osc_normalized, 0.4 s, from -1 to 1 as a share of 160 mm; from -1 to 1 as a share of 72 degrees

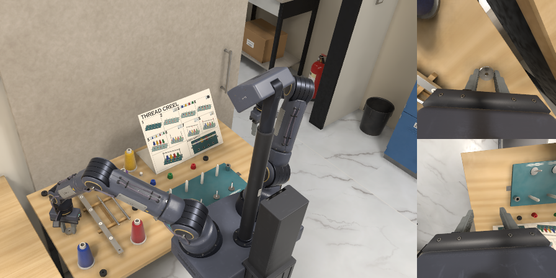R 351 -422 222, 0 0 -100, 0 100 0, 60. L 485 492 14, 0 0 -100, 71 70 0, 33. Base. Camera -654 777 1436, 58 -51 -64, -62 -78 7

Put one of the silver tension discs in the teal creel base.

[0.000, 0.000, 0.000, 0.000, 0.000, 0.000, -0.10, 0.000, -0.005, 0.074, -0.001, 0.002, 0.000, 0.66, 0.000, 0.000, 0.000]
